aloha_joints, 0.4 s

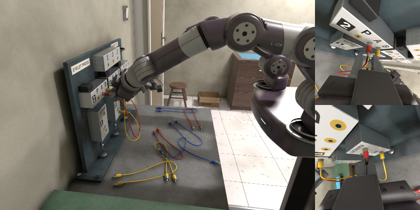R joints 1 46 18 70 -87 -31 114, 697 -89 213, 64 50 -59, -1 -76 -65, 6. L joints -1 29 39 53 70 30 -37, 695 69 293, 64 -49 -59, 1 -77 64, 26. Torso joints 684. Base. Camera 430 777 592, 13 -90 -42, -99 -14 0
[-0.024, 0.503, 0.675, 0.924, 1.213, 0.526, -0.651, 0.27, 0.021, 0.811, 0.319, 1.221, -1.515, -0.534, 1.994, 0.06, 0.684, 0.000, 0.000, 0.000]

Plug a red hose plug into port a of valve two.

[-0.024, 0.507, 0.673, 0.922, 1.213, 0.526, -0.650, 0.27, 0.021, 0.810, 0.319, 1.224, -1.517, -0.534, 1.996, 0.28, 0.684, 0.000, 0.000, 0.000]
